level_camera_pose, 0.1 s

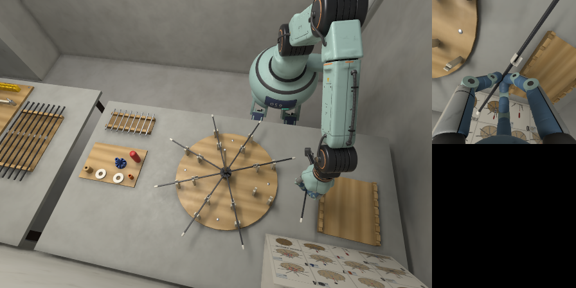R 276 819 255, 1 100 0, 95 -1 -31, 1, tips 0 -12 146, 5 3 146, -6 3 146. Base. Camera 929, -5 88 47, 100 5 0
R569705314501600500595499469001t500500500i500500500m500500500 B500500500

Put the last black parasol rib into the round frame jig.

R560703313500600499600500504006t500515492i481488486m518490487
